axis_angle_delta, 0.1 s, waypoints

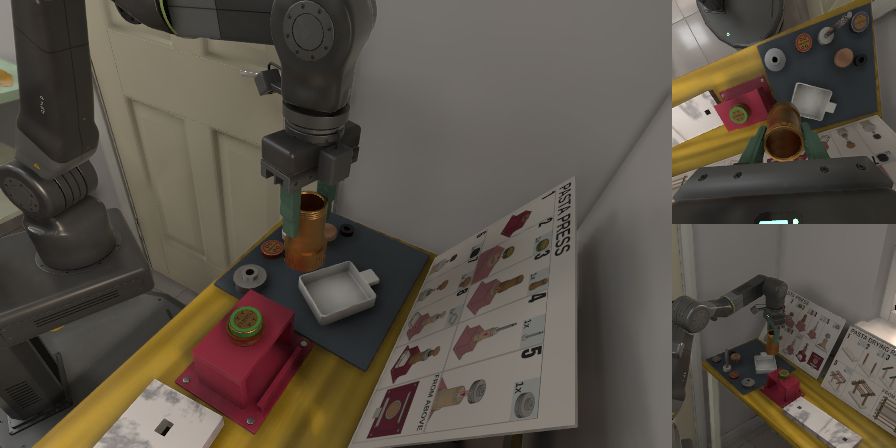R 314 -500 217, 0 1 -100, 99 17 0, 47. Base. Camera 88 -800 515, 53 57 -63, 79 -61 11

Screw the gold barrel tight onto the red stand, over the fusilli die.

position: -5.3 -1.1 1.5; rotation: -0.19 0.17 -0.97 2.5; gripper: 3.7
base: 0.0 -0.1 0.0
